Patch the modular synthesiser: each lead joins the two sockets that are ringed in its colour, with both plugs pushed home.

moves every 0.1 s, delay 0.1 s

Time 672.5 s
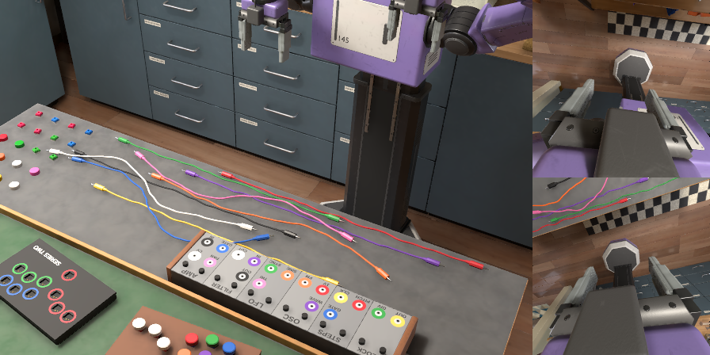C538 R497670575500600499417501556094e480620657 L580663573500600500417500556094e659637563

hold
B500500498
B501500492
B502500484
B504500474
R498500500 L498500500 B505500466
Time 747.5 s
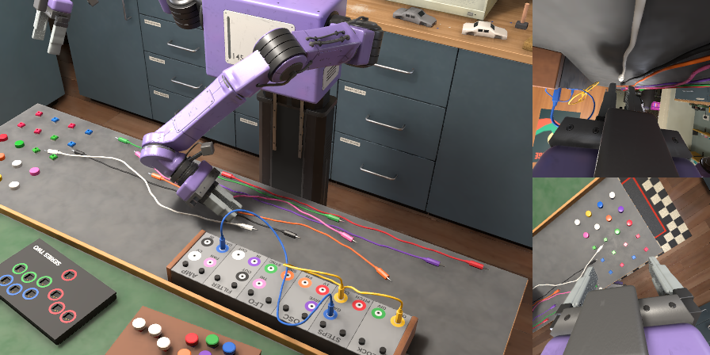C538 R357682611465590474440500580094e395657699 L482736510576557470536500593020e504657540

L508517496
L502513498
L499508498
hold
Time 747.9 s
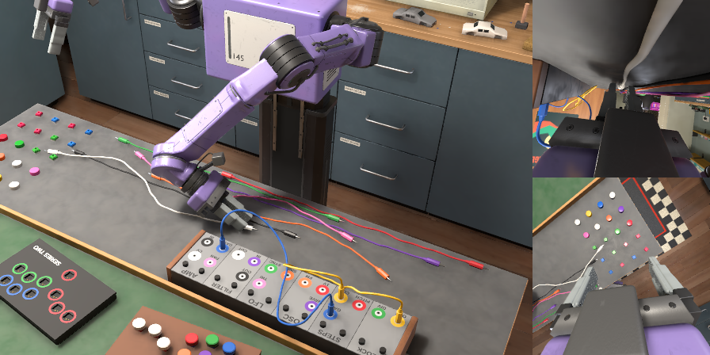C538 R357682611465590474440500580094e395657699 L487741508577557470536500593020e506659537

L499503498500500500480
hold
hold
L498503497
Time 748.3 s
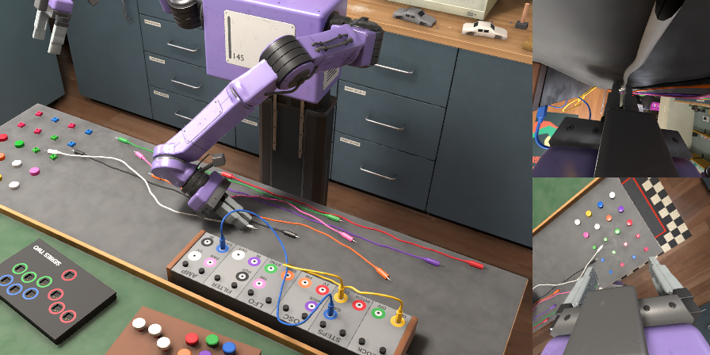C538 R358682611465590474440500580094e395657699 L487741508577557470536500593010e506659537

hold
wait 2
L499494498498496506500
L500483498496491513500
R499500498 L501467498494488518500
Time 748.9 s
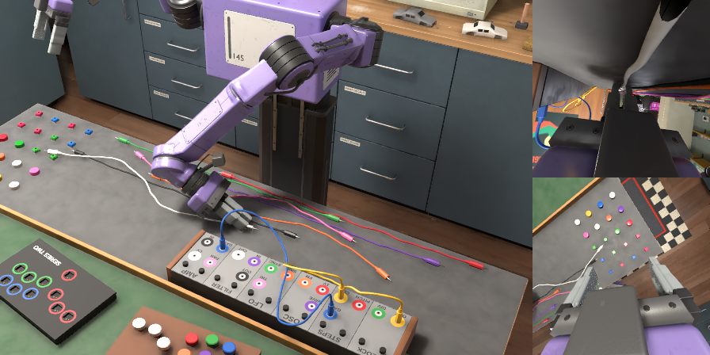C538 R357682611465590474440500580094e395657699 L487741508576558471535501593010e506659537

L501456500494486520500e539440499
L502448499493486520500e544439503
L503446499493486520500e547441506
L505446497493486519500e550444510
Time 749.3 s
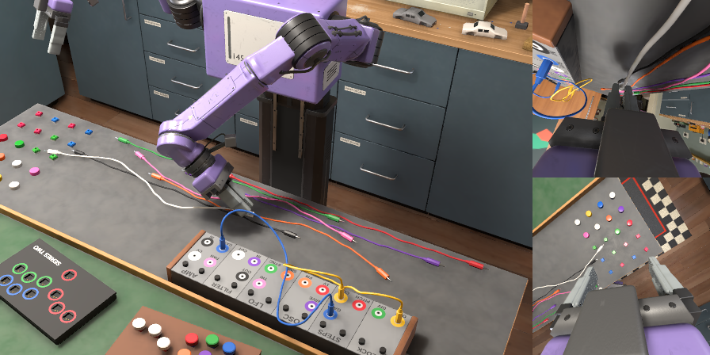C538 R357682611465590474440500580094e395657699 L488729508566571476521514597010e516644535

L506446496494486519500e552448513
L508446495494486519500e554453515
L509446494494486520500e557457517
L512447493493486520500e559461519
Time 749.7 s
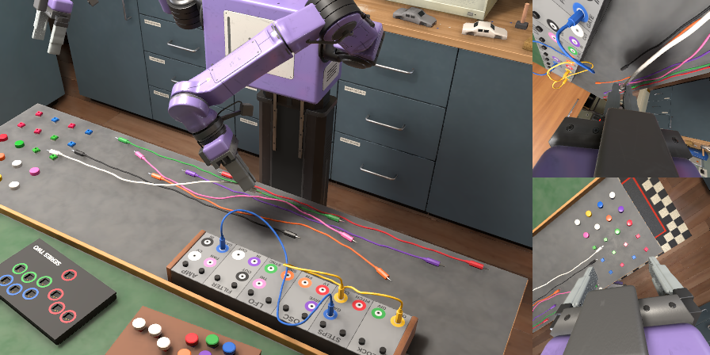C538 R357682611465590474440500580094e395657699 L490711507553582479501524597010e530630537

L513448491493486520500e560466521
L514449488493486520500e559472522
L512450484494486520500e555478521
L507455475494486520500e547486516
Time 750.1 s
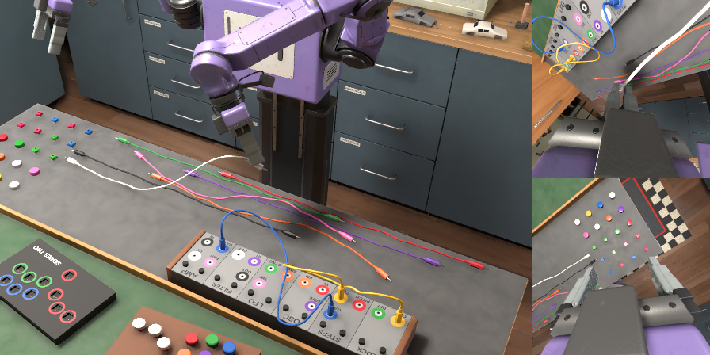C538 R357682611465590474440500580094e395657699 L494693505537591479481530593010e547621542

L500463466494486519500e536492510
L490479457493486519500e523500502
L482496452493486520500
L477516454492486520500
